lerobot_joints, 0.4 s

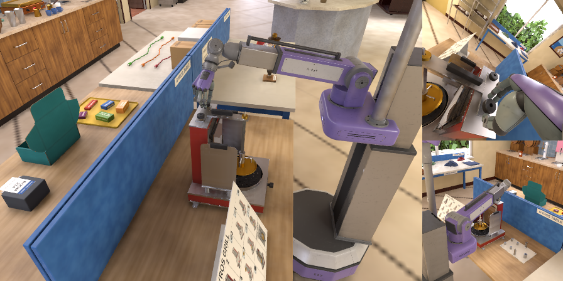R joints -11 101 136 33 -83 -63, 660 230 418, 0 -1 -100, 26 97 0, 33, tips 15 23 122, 24 71 123, 6 71 123, -8 31 78, -18 32 70. Torso joints 707. Base. Camera 401 1303 1021, 18 -79 -59, -98 -21 -1
{"j1.pos": -11.3, "j2.pos": 100.6, "j3.pos": 135.6, "j4.pos": 32.6, "j5.pos": -83.3, "j6.pos": -62.6, "grip.pos": 36, "thumb_x.pos": 14.7, "thumb_y.pos": 23.3, "thumb_z.pos": 121.6, "index_x.pos": 23.5, "index_y.pos": 71.3, "index_z.pos": 122.6, "middle_x.pos": 6.4, "middle_y.pos": 71.5, "middle_z.pos": 122.7, "ring_x.pos": -8.4, "ring_y.pos": 31.4, "ring_z.pos": 77.9, "little_x.pos": -18.2, "little_y.pos": 32.4, "little_z.pos": 70.0, "t1.pos": 706.8, "forward.pos": 0.0, "left.pos": 0.0, "turn_left.pos": 0.0}

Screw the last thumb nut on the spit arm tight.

{"j1.pos": -11.2, "j2.pos": 100.6, "j3.pos": 135.6, "j4.pos": 32.7, "j5.pos": -83.4, "j6.pos": -62.3, "grip.pos": 29, "thumb_x.pos": 14.7, "thumb_y.pos": 27.3, "thumb_z.pos": 121.6, "index_x.pos": 23.5, "index_y.pos": 69.3, "index_z.pos": 122.6, "middle_x.pos": 6.4, "middle_y.pos": 66.5, "middle_z.pos": 122.7, "ring_x.pos": -8.4, "ring_y.pos": 31.3, "ring_z.pos": 77.5, "little_x.pos": -17.9, "little_y.pos": 32.7, "little_z.pos": 70.5, "t1.pos": 706.8, "forward.pos": 0.1, "left.pos": 0.0, "turn_left.pos": 0.0}
